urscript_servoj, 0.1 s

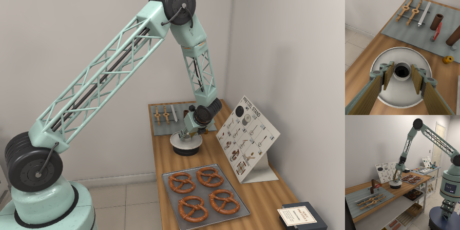R joints 64 48 114 -103 -39 -151, 546 -568 90, 60 18 -78, 28 -96 0, 49. Torso joints 155. Base. Camera -647 -336 862, 88 -11 -47, -14 -99 -2
servoj([1.1092, 0.8339, 1.9880, -1.7948, -0.6867, -2.6285])
rq_move(184)
set_torso([0.155])
set_base([0.000, 0.000, 0.0000])

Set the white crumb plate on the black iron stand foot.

servoj([1.1099, 0.8405, 1.9901, -1.7839, -0.6843, -2.6425])
rq_move(197)
set_base([0.000, 0.000, -0.0001])
